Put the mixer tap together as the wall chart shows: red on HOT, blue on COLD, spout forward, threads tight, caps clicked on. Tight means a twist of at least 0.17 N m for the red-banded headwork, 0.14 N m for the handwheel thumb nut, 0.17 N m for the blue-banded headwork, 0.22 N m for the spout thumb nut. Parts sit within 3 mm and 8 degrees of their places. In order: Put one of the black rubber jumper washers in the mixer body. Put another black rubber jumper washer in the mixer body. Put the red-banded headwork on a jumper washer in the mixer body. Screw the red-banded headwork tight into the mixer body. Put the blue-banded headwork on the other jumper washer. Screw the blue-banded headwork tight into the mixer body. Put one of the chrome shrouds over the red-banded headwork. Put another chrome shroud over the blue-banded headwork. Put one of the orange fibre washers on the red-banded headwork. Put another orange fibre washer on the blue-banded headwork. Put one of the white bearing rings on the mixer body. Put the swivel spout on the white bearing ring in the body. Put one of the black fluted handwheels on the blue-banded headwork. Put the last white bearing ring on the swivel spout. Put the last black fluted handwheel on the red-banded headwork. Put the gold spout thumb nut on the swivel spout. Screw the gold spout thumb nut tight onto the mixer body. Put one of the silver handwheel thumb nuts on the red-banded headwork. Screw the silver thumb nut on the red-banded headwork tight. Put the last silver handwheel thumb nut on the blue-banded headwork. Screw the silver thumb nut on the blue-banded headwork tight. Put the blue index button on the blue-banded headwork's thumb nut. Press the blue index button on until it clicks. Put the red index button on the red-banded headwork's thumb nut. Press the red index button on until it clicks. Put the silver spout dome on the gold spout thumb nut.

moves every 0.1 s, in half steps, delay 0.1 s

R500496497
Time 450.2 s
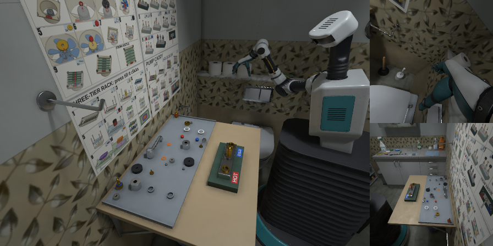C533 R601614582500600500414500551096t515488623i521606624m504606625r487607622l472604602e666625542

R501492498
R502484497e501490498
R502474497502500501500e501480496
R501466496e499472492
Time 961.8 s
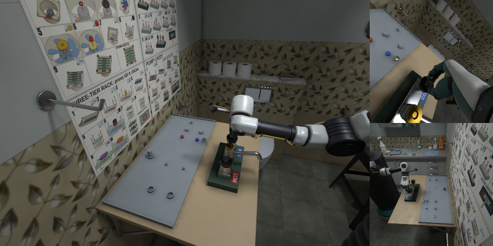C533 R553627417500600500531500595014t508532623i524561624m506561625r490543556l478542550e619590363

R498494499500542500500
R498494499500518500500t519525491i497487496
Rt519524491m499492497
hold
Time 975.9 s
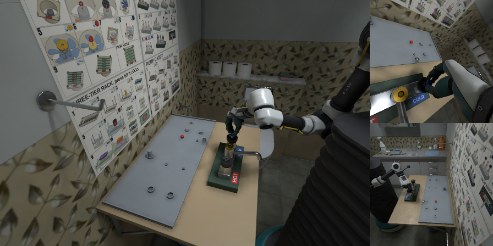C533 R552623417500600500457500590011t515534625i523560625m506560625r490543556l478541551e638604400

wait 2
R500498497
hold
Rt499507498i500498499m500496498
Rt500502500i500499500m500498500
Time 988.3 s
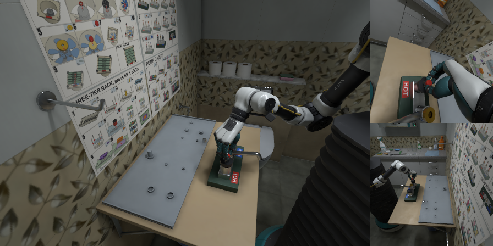C533 R539623381500600500424500435011t515533625i524560625m506558625r490543556l478542551e630601410

R500498497
hold
R500498497
R498498499
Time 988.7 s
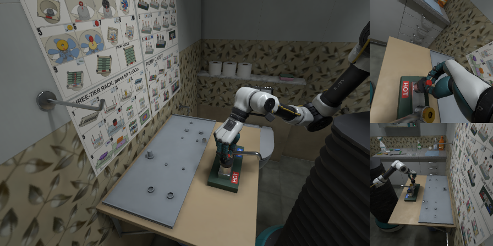C533 R539623381500600500424500435011t515533625i524560625m506558625r490543556l478542551e630601409

R498500499t500509497i498494498m501497499
R498502499
R500502497
R501502498
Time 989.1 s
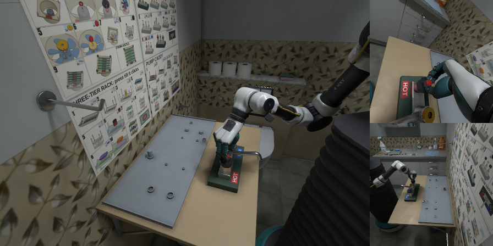C533 R539623381500600500424500435012t515533624i523560625m507558626r490543556l478542551e629601409

R501502498
R501502498
hold
R501502498500500500500
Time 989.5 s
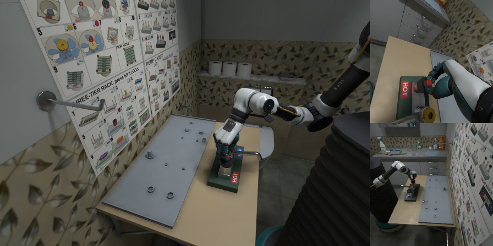C533 R539624381500600500424500435012t515533624i523560625m507558625r490543556l478542551e630601409

hold
hold
R501500498
R501498498
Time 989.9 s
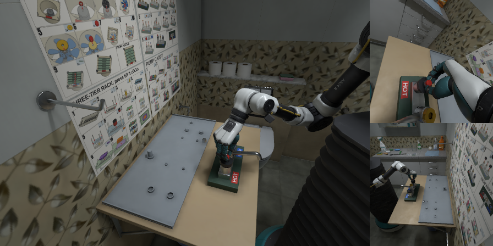C533 R539624381499600500424499435012t515532624i523560625m507558625r490543556l478542551e630601409

R501496498
R501492498
hold
R500492497
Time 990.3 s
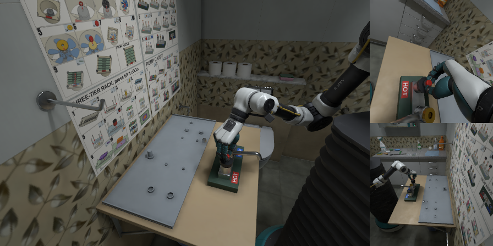C533 R539623381500600500424500435012t515533624i523560625m507558626r490543556l478542551e630601410

hold
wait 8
R501498498
R501500498
R501502498
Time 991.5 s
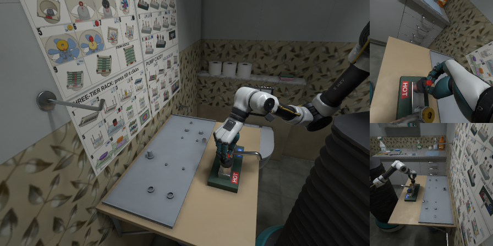C533 R539623381500600500424500435012t515533624i523560625m507558626r490543556l478542551e629601410

R501504498
R500504497
R500502497
R501502498
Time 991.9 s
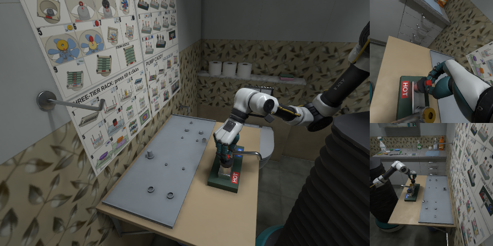C533 R539624381500600500424500435012t515532624i523560625m507558625r490543556l478542551e630601409

hold
hold
R501500498
R501498498
R501496498
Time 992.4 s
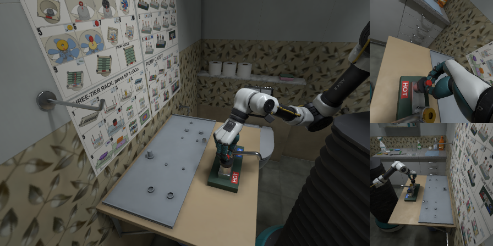C533 R539624381500600500424499435012t515532624i523560625m507558625r490543556l478542551e630601409

R501492498
R500490497
hold
hold
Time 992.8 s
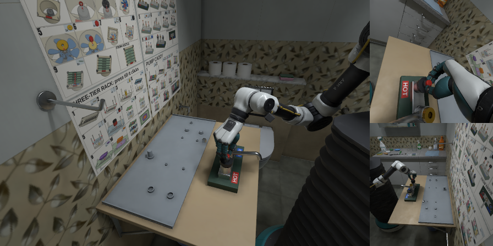C533 R539623381500600500424500435012t515533624i523560625m507558626r490543556l478542551e630601410

hold
Rt501509497i500495498m499496498
hold
hold
hold
